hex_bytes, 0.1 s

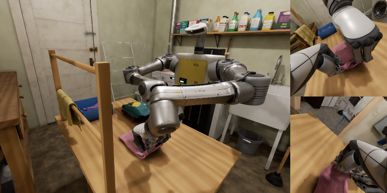R 93 385 517, -6 99 -9, 66 -3 -75, 0, tips 17 39 135, 24 55 136, 7 56 137, -11 52 132. L 24 384 457, 11 99 12, 66 2 -75, 2, tips 16 -37 136, 26 -55 136, 6 -56 136, -12 -51 131. Base. Camera 1252, 1 34 94, 100 -4 0

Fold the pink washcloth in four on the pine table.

7FD7997AA7DD8077F3FFF8008008008008008008008008008008008008117967A87BF802802FFF800800800800800800800800800800800800800800800
